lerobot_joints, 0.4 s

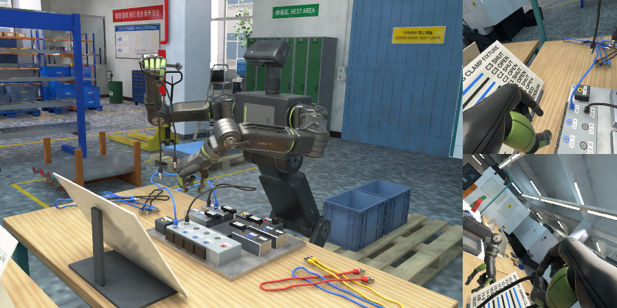R joints 79 40 -34 99 96 -58 -11, 514 -81 518, 40 59 -70, 27 65 71, 0, tips 17 34 107, 19 50 108, 7 45 63, -10 43 56, -22 42 51. L joints 85 38 -74 58 112 -74 -27, 596 194 229, -24 -20 -95, -65 76 1, 15, tips 15 -26 124, 15 -68 126, 6 -43 74, -10 -40 66, -21 -39 60. Torso joints 451. Base. Camera 1358 1113 612, -69 -69 -23, -71 70 3
{"right_j1.pos": 79.4, "right_j2.pos": 39.8, "right_j3.pos": -33.7, "right_j4.pos": 99.0, "right_j5.pos": 96.1, "right_j6.pos": -57.8, "right_j7.pos": -11.0, "right_grip.pos": 0, "right_thumb_x.pos": 17.2, "right_thumb_y.pos": 34.2, "right_thumb_z.pos": 107.1, "right_index_x.pos": 19.3, "right_index_y.pos": 49.8, "right_index_z.pos": 108.5, "right_middle_x.pos": 6.5, "right_middle_y.pos": 44.6, "right_middle_z.pos": 62.7, "right_ring_x.pos": -10.1, "right_ring_y.pos": 42.8, "right_ring_z.pos": 55.7, "right_little_x.pos": -21.9, "right_little_y.pos": 42.1, "right_little_z.pos": 50.8, "left_j1.pos": 84.9, "left_j2.pos": 37.6, "left_j3.pos": -73.9, "left_j4.pos": 58.3, "left_j5.pos": 112.1, "left_j6.pos": -74.4, "left_j7.pos": -26.5, "left_grip.pos": 15, "left_thumb_x.pos": 15.2, "left_thumb_y.pos": -26.0, "left_thumb_z.pos": 124.2, "left_index_x.pos": 15.1, "left_index_y.pos": -67.8, "left_index_z.pos": 125.5, "left_middle_x.pos": 6.4, "left_middle_y.pos": -43.4, "left_middle_z.pos": 73.9, "left_ring_x.pos": -9.7, "left_ring_y.pos": -40.1, "left_ring_z.pos": 65.8, "left_little_x.pos": -21.1, "left_little_y.pos": -39.0, "left_little_z.pos": 59.8, "t1.pos": 451.4, "forward.pos": 0.0, "left.pos": 0.0, "turn_left.pos": 0.0}

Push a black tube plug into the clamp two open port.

{"right_j1.pos": 70.5, "right_j2.pos": 42.3, "right_j3.pos": -33.3, "right_j4.pos": 103.9, "right_j5.pos": 95.4, "right_j6.pos": -54.5, "right_j7.pos": -14.4, "right_grip.pos": 0, "right_thumb_x.pos": 18.2, "right_thumb_y.pos": 42.4, "right_thumb_z.pos": 102.9, "right_index_x.pos": 21.3, "right_index_y.pos": 41.7, "right_index_z.pos": 102.8, "right_middle_x.pos": 6.5, "right_middle_y.pos": 44.7, "right_middle_z.pos": 63.1, "right_ring_x.pos": -10.2, "right_ring_y.pos": 42.7, "right_ring_z.pos": 55.7, "right_little_x.pos": -21.3, "right_little_y.pos": 41.5, "right_little_z.pos": 51.5, "left_j1.pos": 82.9, "left_j2.pos": 36.5, "left_j3.pos": -73.3, "left_j4.pos": 65.7, "left_j5.pos": 111.4, "left_j6.pos": -70.2, "left_j7.pos": -16.1, "left_grip.pos": 15, "left_thumb_x.pos": 15.0, "left_thumb_y.pos": -26.3, "left_thumb_z.pos": 124.9, "left_index_x.pos": 14.9, "left_index_y.pos": -67.6, "left_index_z.pos": 125.5, "left_middle_x.pos": 6.3, "left_middle_y.pos": -44.2, "left_middle_z.pos": 74.1, "left_ring_x.pos": -9.8, "left_ring_y.pos": -40.3, "left_ring_z.pos": 65.2, "left_little_x.pos": -20.9, "left_little_y.pos": -39.0, "left_little_z.pos": 59.7, "t1.pos": 451.4, "forward.pos": -0.1, "left.pos": -0.1, "turn_left.pos": 0.0}
